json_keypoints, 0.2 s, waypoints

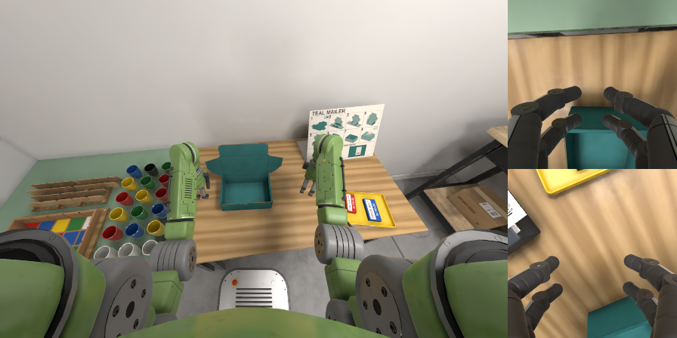R 501 -249 131, 0 1 -100, -92 40 0, 74, tips 19 -45 147, 18 44 147, -18 46 147, -18 -46 147. L 467 228 125, 0 0 -100, 100 6 0, 24, tips 19 20 147, 18 -20 146, -18 -20 147, -18 21 147. Base. Head 0 54. Camera 106 0 803, 58 0 -81, 0 -100 0
{"right": {"points": [501.0, -249.7, 250.6, 544.0, -267.4, 130.5, 457.7, -230.3, 130.8], "thumb": [18.6, -45.5, 146.9], "index": [18.4, 44.5, 146.8], "middle": [-18.4, 45.5, 147.0], "ring": [-18.4, -45.5, 146.6]}, "left": {"points": [466.5, 228.1, 245.2, 488.7, 229.2, 125.2, 444.3, 226.8, 125.2], "thumb": [18.5, 20.0, 146.5], "index": [18.4, -20.4, 146.2], "middle": [-18.4, -20.4, 146.8], "ring": [-18.4, 20.9, 147.0]}, "base": [0.0, 0.0, 0.000], "head": [0.002, 0.949]}

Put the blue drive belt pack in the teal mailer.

{"right": {"points": [485.1, -313.4, 246.1, 522.0, -342.4, 126.1, 447.9, -284.7, 126.1], "thumb": [18.7, -45.4, 146.9], "index": [18.4, 44.5, 146.7], "middle": [-18.4, 46.0, 146.7], "ring": [-18.4, -45.0, 146.6]}, "left": {"points": [466.4, 227.2, 244.9, 488.7, 228.9, 124.9, 444.1, 226.5, 124.9], "thumb": [18.5, 20.2, 146.6], "index": [18.4, -20.3, 146.2], "middle": [-18.4, -20.7, 147.3], "ring": [-18.4, 21.0, 147.0]}}
